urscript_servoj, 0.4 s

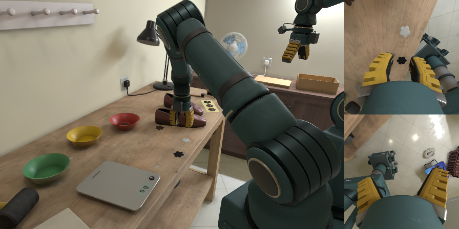R joints 5 -10 -14 116 -23 69 -11, 352 -387 360, 0 0 -100, 0 -100 0, 87. L joints -12 57 12 87 -34 52 -15, 571 -29 105, -5 -2 -100, -86 -51 5, 36. Torso joints 188. Camera -79 550 536, 71 -57 -41, -62 -79 3
servoj([0.0809, -0.1693, -0.2409, 2.0174, -0.3960, 1.1991, -0.1927]) # right
rq_move(1) # right
servoj([-0.2144, 0.9894, 0.2030, 1.5181, -0.5984, 0.9076, -0.2539]) # left
rq_move(150) # left
set_torso([0.188])

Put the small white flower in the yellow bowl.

servoj([0.0842, -0.1731, -0.2438, 2.0151, -0.4004, 1.2049, -0.1989]) # right
servoj([-0.2465, 1.1413, 0.2093, 1.3717, -0.6184, 0.9065, -0.3039]) # left
rq_move(155) # left
